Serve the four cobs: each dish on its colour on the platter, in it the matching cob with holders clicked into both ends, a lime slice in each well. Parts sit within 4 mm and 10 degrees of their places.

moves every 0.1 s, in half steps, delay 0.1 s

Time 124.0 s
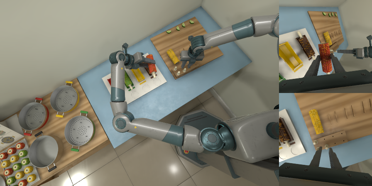C575 R561747361498600499600502501030e641645359 L502729360568571519572430502045e464703265

L503496497593596527500
L503496497593596527500
L503496497593598527500
L504496499585588524500
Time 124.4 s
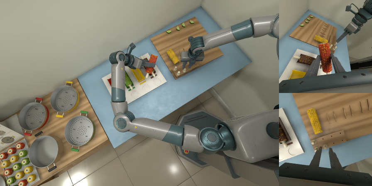C575 R562748361500600500600500501030e640645358 L502729360568571520561460432045e464706265

L504496499568572520500
L504496499546550513500
L503496497525528507500
L503496497511512504500
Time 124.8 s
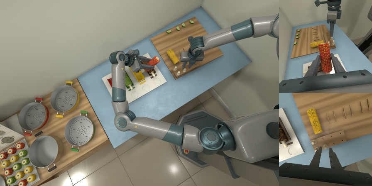C575 R562748361500600500600500501030e640645358 L502729360568571519530496405045e465709267

hold
hold
L502496499
R503502497
R503514497
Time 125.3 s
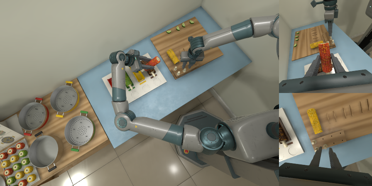C575 R562748361500600500600500501030e640645358 L502729360568571519527499404045e465709267

R505532496
R505548496e486524505
R502556496
R503554497
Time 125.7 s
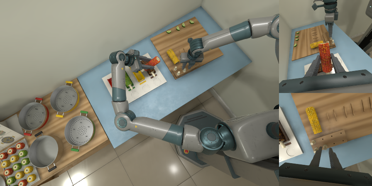C575 R562752361500600500600500501030e639647359 L502729360568571519528499404045e465709267

R502546499
R502530499
hold
hold
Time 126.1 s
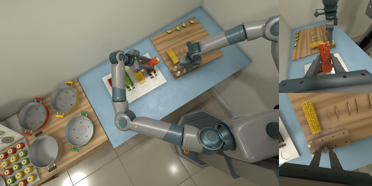C575 R562760361500600500600500501030e636651360 L502729360568571519528499404045e465709267

hold
R504498499501500502470
hold
hold
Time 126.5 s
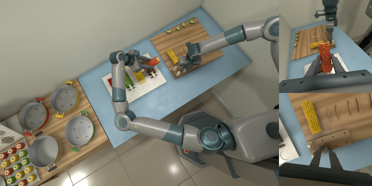C575 R562761360500600500600500501029e636651360 L502729360568571519528499404045e465709267

hold
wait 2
R502482499
R502460499
R499422498498500501500
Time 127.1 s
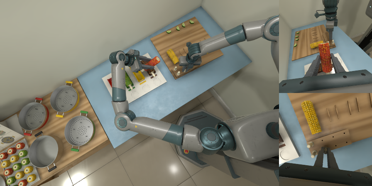C575 R562761361500600500600500501014e637651360 L502729360568571519528499404045e465709267

R496392498498500504500
R476370503495500515500
R451362505489500530500
R421364510484500549500
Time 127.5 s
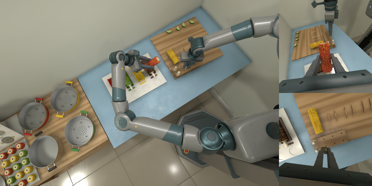C575 R560746361497600499600503501014e641644358 L502729360568571519528499404045e465709267

R398366515482500564500
R383368518480500574500
R378368519479500577500
R381384516480500571500
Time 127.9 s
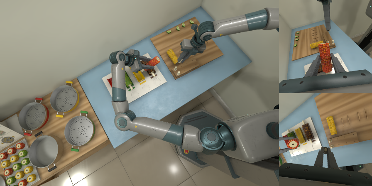C575 R545724363467594490594534499014e651644363 L502729360568571519528499404045e465709267

R391406513483500563500
R413444504487500546500
R438478499492500528500
R465498493
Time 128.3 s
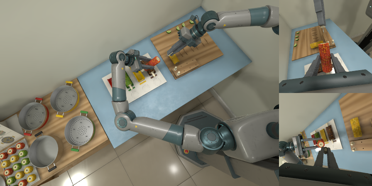C575 R526707366436575481577564495014e654653368 L502729360568571519528499404045e465709267

hold
R497500497500502503500
hold
hold
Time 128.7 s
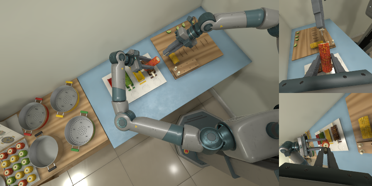C575 R521707365432571480573568493014e653656369 L502729360568571519528499404045e465709267

hold
R495508494
R485518492499498498500
R475528490
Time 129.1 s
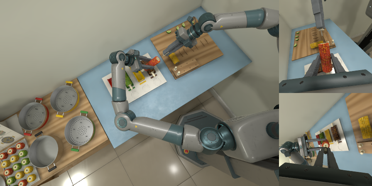C575 R521708365432570481573568493014e653656369 L502729360568571519528499404045e465709267

R471532488
R471532488
R474528488
R477524489
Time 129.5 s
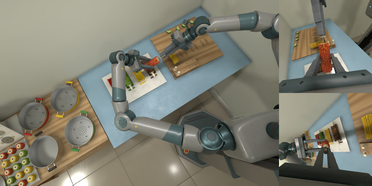C575 R516713364433571479573568493014e647660368 L502729360568571519528499404045e465709267

R478522490
R478522490
R481520490
R485518492 L511490501503502497500
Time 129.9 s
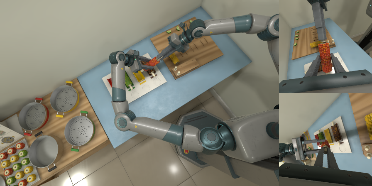C575 R513716363433571480573568493014e644662368 L501729359567572519528499404045e465709267

R492512494
R500502494
R506496498
R511490498
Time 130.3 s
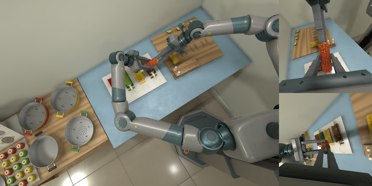C575 R512717363433571480573568493014e643662368 L501730359567572519528499404045e465709266

R513488499
R511490501
hold
hold
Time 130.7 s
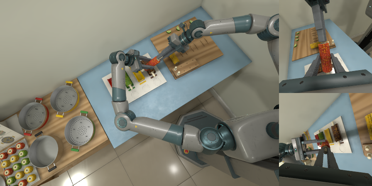C575 R513716363432571480573568493014e644661368 L502729360568570519527500404045e465709267

hold
R506494498500500500516
hold
hold
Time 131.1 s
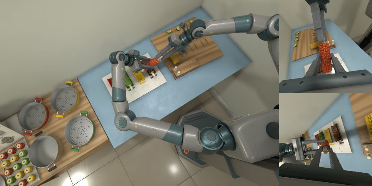C575 R514716363432571480573568493030e644661368 L502729360568570519527500404045e465709267

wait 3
R508492501
R520482504
R536464508
R554446514
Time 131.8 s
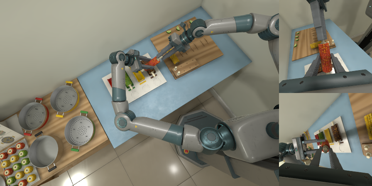C575 R514715363432571480573568493030e645661368 L502729360568571519527500404045e465709267

R563454514503500495500 L496498495496496501500
R560484511505500485500 L485500492490490504500
R554534504508500469500 L460504485477478507500
R552584499513500454500 L428508473462462512500
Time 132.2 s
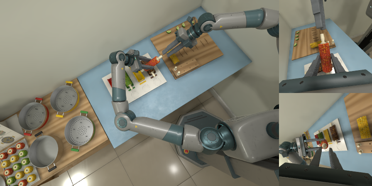C575 R523709365434573481575566494030e653655369 L502729359567571519529498404045e465709266

R557622495518500439500 L400512462449444518500
R564642494522500431500 L378514455440430523500
R573642495523500426500 L366514450437420526500
R578630495523500429500e392506443 L359514448440414529500
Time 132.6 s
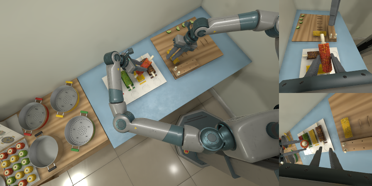C575 R532726365459590487591541499030e644652364 L487731354556581516555478419045e464704264

R573604495520500440500 L359514448444408530500e496466490
R560572495514500456500 L359516448450406534500e496466490
R541540496510500472500 L362522448455402534500
R524518497 L367534449462402536500
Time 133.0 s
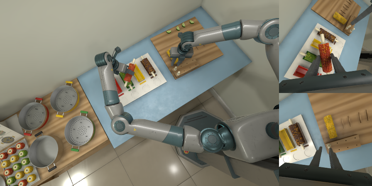C575 R543745364494600498600506501030e629652356 L463735346535593510589470466045e463698262

L378546455468404536500
R504500499 L393558460475408535500
L417558469482422531500
L442548476490442525500
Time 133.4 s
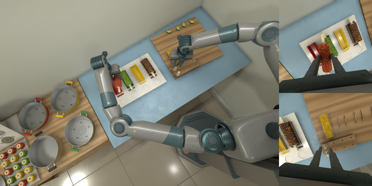C575 R546748364500600500600500501030e627652354 L442742339512599504596487524045e462697259

L467530486493464517500
hold
L497504497
hold
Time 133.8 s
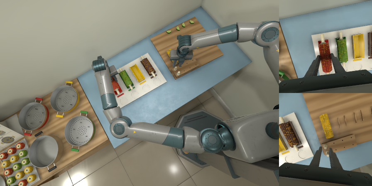C575 R546748364500600500600500501030e627652354 L434749336501600500587500549045e462698257

L502498499501500502500
hold
hold
R503514497499500498500 L503508497
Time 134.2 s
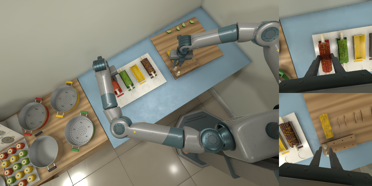C575 R546748364500600500600500501030e627652354 L433749336500600500587500549045e462698257

R503530497 L504524499
R503550497 L504550499
R502558499e488548513 L504564499
R503556497e493554519 L503560497
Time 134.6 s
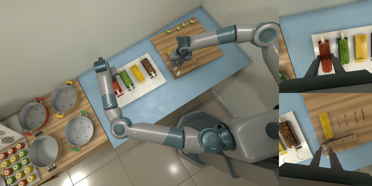C575 R546752364500600500600500501030e626655355 L434753336500600500587500549045e462700257

R503546497e495550518 L503544497
R503528497 L503522497
L503508497500498500500
hold
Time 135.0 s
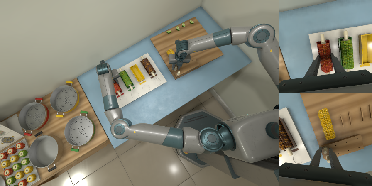C575 R546761364501600499600499501030e625662358 L434762336500600500587500549045e462702255

hold
hold
R503498500500500500470 L503498500500500500517
hold
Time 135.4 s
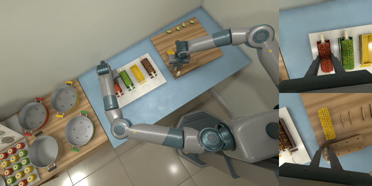C575 R546761364500600500600500501030e625662358 L434763336500600500587500550045e462703256

hold
hold
R503498497 L503496497
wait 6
R502482499 L502480499
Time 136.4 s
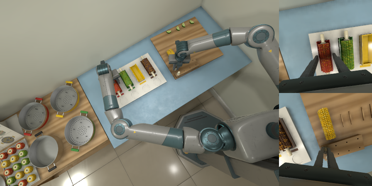C575 R546761364501600499600499501014e625662358 L434763336500600500587500550062e462703256

R503460497 L504460499
R505426493 L507426502
R508404482 L518404505
R519408452 L544402520
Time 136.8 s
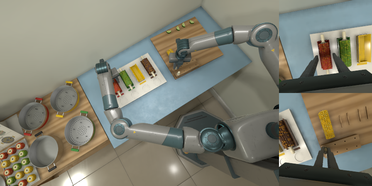C575 R546754364500600500600500501014e626659357 L434756336500600500587500550062e462701256

R530428416 L574420533500502500508
R541454379 L609444551
R549472356 L631460561
R554482349 L644472568500502500500
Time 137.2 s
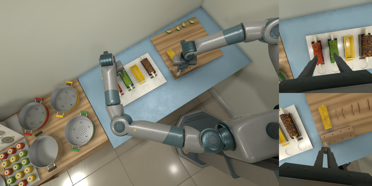C575 R550743350500600500600500501014e630647354 L446743343500600501587500550070e463698260

R554486355 L650480571e517486571
R543490382 L651486572499502498500e522482579
R531492417 L651490572499502498500e524476582
R517496453e496492490 L651492572e531476587
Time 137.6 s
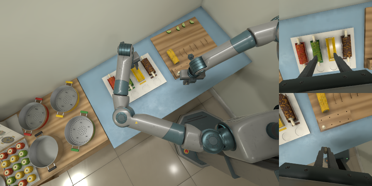C575 R558740328500600500600500501014e632636348 L471740354499600500587501549070e465696271

R510498478e496496493 L651494572500502500500e536482593
Re496498495 L651496572e542482596
L652498574502504499500e549478598
L651500572e554480599
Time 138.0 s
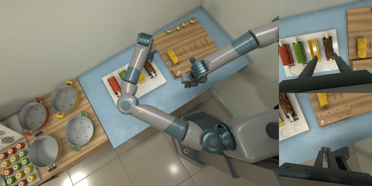C575 R559740324501600499600499501014e632634346 L496740367499600500588501548070e471693286

L651506572e563488602
L650516571
R502498499 L647524571500502500500
L642532567
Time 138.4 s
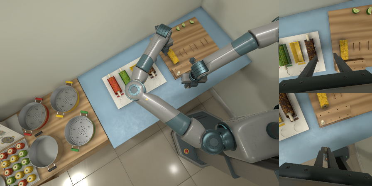C575 R559740324501600499600499501014e632634346 L520742379500600500588500547070e481690303

L631534561
L602530546502502499500
L572522530
L539512517
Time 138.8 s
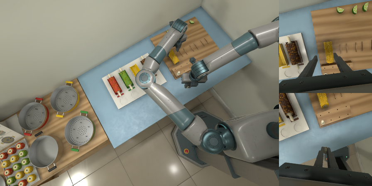C575 R559740324501600499600499501014e631634345 L540747389500600499589501546070e494692318

L519504507
hold
hold
hold
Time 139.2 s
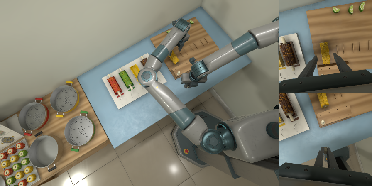C575 R559740323501600499600499501014e631634345 L544748390500600500589500546070e497693321

L500516497
L499536496500498500500
L498558494
L499568496
L500568497
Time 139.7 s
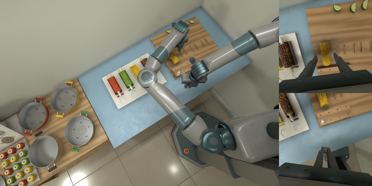C575 R559740323501600499600499501014e631634345 L543753390500600500589500546070e496696320

L502556499
L503536497
hold
hold
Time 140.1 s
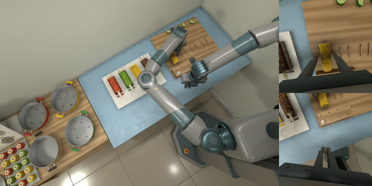C575 R559740324501600499600499501014e631634345 L543764390500600500589500546070e496701320

L503500500
L503498500501500502463
hold
hold
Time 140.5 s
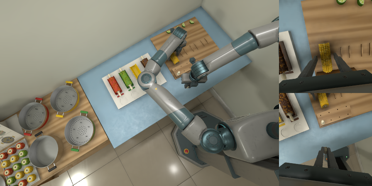C575 R559740323501600499600499501014e631634345 L543764390500600500589500546069e496702319

hold
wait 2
R495490507500500506500 L502480499
R485478516496500511500 L500460497500498500500
R466454537494500521500 L498422494500494497500
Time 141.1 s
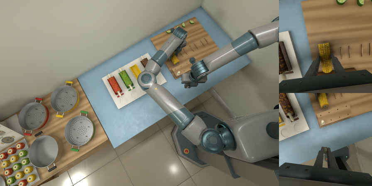C575 R559740324500600499600500501014e632634346 L543764390500600500589500546045e496702320

R450434555491500532500 L489396488502488493500
R433414572489500542500 L464388471503468482500
R422404581487500549500 L437400452503448470500
R418396588485502550500 L409416433500428457500
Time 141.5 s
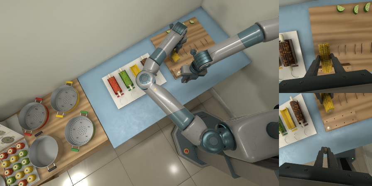C575 R551731332485599495599515501014e640635351 L541750388503600501585496552045e493695317

R415394588487502552500 L392430422498416449500
R416392589487500552500 L381442413491412441500e399514342
R418394588487500552500 L376450410484410439500
R415406582487500549500 L374456408477414438500
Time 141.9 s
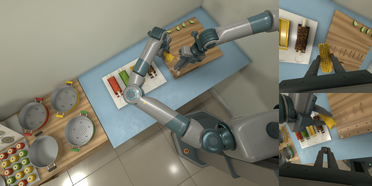C575 R537714346458590487591542498014e650641361 L524738377528596508551478583045e476696295

R409428572489502545500 L376462410472416437500
R405470549491502535500 L380466414469426440500
R406508524493502525500 L392470422468436445500
R425530505 L416476441473452457500
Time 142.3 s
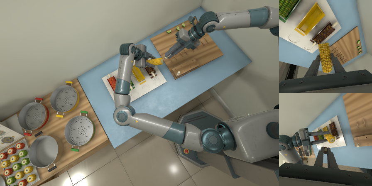C575 R522701359437575481577563495014e650652366 L503732362555582515498483599045e465698270

R447534494499500508500 L443482457481468469500
R475522493 L470490475488482484500
R492510494
L499494496499498498500
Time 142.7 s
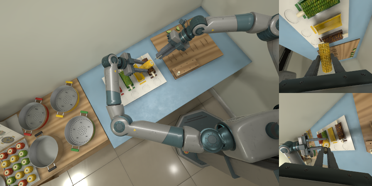C575 R511707360433571480573568493014e642659366 L491729354568571519473499596045e463699260

L503496497
hold
hold
hold
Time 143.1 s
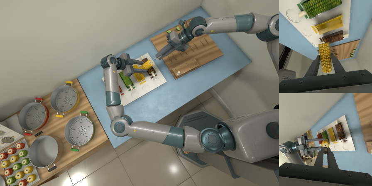C575 R510707359432571480573568494014e642660366 L491729354568571519473500596045e463699259

hold
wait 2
R495506494
R486516491
R475528487
